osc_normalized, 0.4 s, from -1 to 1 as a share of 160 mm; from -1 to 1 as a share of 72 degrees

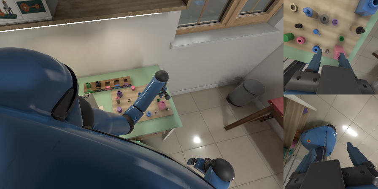R 230 -235 131, 0 0 -100, -8 -100 0, 94. L 502 154 148, -2 2 -100, 76 -64 -3, 51. Base. Head 30 59. Camera 89 34 891, 44 26 -86, 50 -87 0

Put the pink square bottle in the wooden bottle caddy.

[0.000, 0.000, 0.000, 0.000, 0.000, 0.000, -1.00, 0.044, -0.280, -0.078, -0.006, -0.005, -0.078, -0.09, 0.000, 0.000, 0.000, 0.000, 0.000]
